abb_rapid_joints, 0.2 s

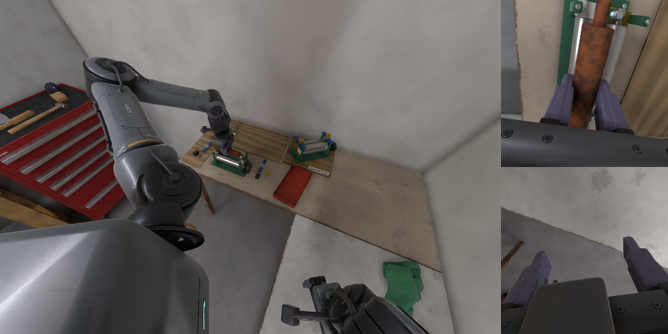R joints 135 0 -119 122 -43 25 -149, 319 23 243, 0 0 -100, 0 -100 0, 94. L joints 62 126 -92 111 -55 1 44, 138 675 132, 7 12 -99, 54 83 14, 29. Torso joints 644. Base. Head 82 52. Camera 171 74 754, 9 61 -79, 99 -14 0
T_ROB_R: MoveAbsJ [134.6,-0.3,-118.9,121.7,-43.1,24.6,-149.4], vmax, fine, tool0;
T_ROB_R: g_MoveTo 94.0;
T_ROB_L: MoveAbsJ [61.7,125.6,-92.0,111.1,-55.1,0.5,44.0], vmax, fine, tool0;
T_ROB_L: g_MoveTo 29.3;
Set_torso [643.7];
Set_base [0.0,0.0,0.0];
Set_head [81.7,52.2];

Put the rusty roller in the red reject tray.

T_ROB_R: MoveAbsJ [134.7,-0.3,-118.9,121.6,-43.2,24.7,-149.4], vmax, fine, tool0;
T_ROB_L: MoveAbsJ [60.9,125.3,-85.2,112.8,-60.3,3.0,42.3], vmax, fine, tool0;
T_ROB_L: g_MoveTo 0.2;
Set_head [81.6,52.2];
